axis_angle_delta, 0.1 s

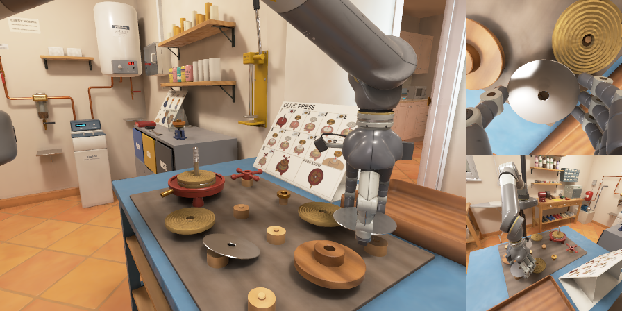R 572 -510 77, 2 0 -100, 98 18 2, 108, tips 0 -68 176, 30 59 178, 0 63 178, -30 59 178. Base. Camera 21 -589 324, 79 57 -24, 58 -81 -1

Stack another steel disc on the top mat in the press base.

position: -0.1 4.9 2.3; rotation: 0.64 0.77 0.08 0.2; gripper: 9.3; thumb: 0.0 0.4 0.0; index: 0.0 0.0 0.0; middle: 0.0 -0.7 0.0; ring: 0.0 0.0 0.0
base: 0.0 0.0 0.0
